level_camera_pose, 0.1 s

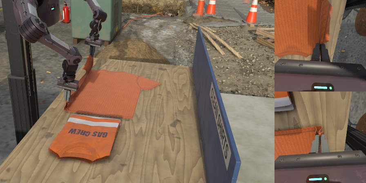R -357 794 1531, -13 99 2, -98 -13 12, 4. L -284 695 2041, -14 99 1, -98 -14 12, 3. Base. Camera 867, 2 43 90, 100 -5 0
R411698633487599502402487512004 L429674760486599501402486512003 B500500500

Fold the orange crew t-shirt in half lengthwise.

R415699632480598503403480512000 L440676759481598502403481511000
